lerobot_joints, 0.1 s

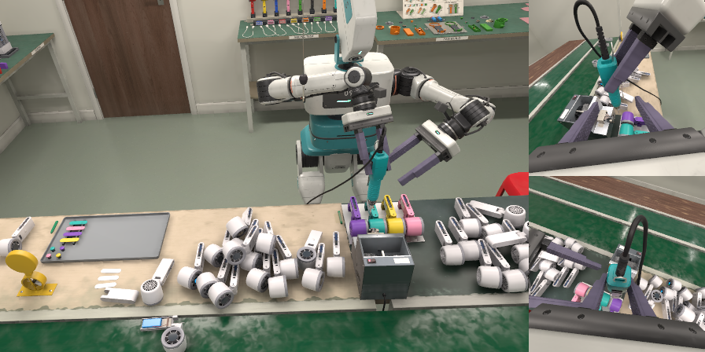R joints 115 13 -85 72 -97 81 -133, 625 -7 1049, 59 16 -79, 25 -97 -1, 45. L joints 89 33 -60 72 114 -71 -38, 604 49 1022, 21 -81 -55, -97 -25 0, 85. Torso joints 203. Base. Camera 1541 -282 1752, -79 -3 -61, 0 100 -6
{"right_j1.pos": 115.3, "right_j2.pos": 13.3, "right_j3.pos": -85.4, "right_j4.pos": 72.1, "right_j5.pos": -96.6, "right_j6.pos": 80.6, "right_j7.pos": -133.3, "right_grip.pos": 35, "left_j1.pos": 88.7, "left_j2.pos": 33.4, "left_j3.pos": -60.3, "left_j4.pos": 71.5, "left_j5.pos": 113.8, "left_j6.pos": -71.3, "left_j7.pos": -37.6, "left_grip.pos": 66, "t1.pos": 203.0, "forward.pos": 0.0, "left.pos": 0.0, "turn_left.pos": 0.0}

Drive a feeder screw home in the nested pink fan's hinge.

{"right_j1.pos": 114.3, "right_j2.pos": 12.8, "right_j3.pos": -85.4, "right_j4.pos": 69.8, "right_j5.pos": -96.8, "right_j6.pos": 79.4, "right_j7.pos": -134.7, "right_grip.pos": 27, "left_j1.pos": 87.9, "left_j2.pos": 30.4, "left_j3.pos": -60.8, "left_j4.pos": 67.9, "left_j5.pos": 112.8, "left_j6.pos": -70.4, "left_j7.pos": -39.7, "left_grip.pos": 47, "t1.pos": 203.2, "forward.pos": 0.0, "left.pos": 0.0, "turn_left.pos": 0.0}
